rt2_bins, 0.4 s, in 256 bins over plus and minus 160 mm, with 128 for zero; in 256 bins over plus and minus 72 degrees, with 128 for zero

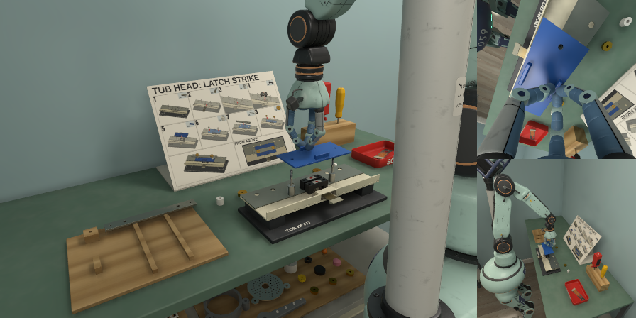R 329 24 151, 0 1 -100, 100 0 0, 1, tips 0 -11 146, 5 5 146, -6 5 145. Base. Camera -234 500 422, 82 -43 -39, -48 -88 -4

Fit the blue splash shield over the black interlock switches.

0 129 128 121 128 130 128 226 128 128 128 128 128 128 128 128 128 128 128 128
